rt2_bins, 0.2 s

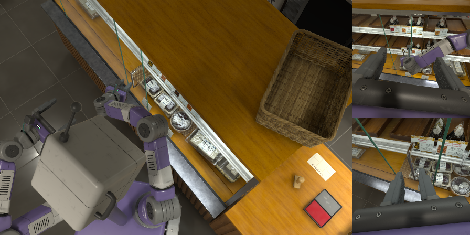R 589 105 449, 82 -22 -54, -26 -97 0, 30. L 277 234 781, 82 -50 -29, -56 -81 -20, 94. Camera -137 -215 1922, 37 3 -93, 15 -99 3

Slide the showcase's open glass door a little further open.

0 129 128 127 128 128 128 173 128 128 128 128 128 128 0
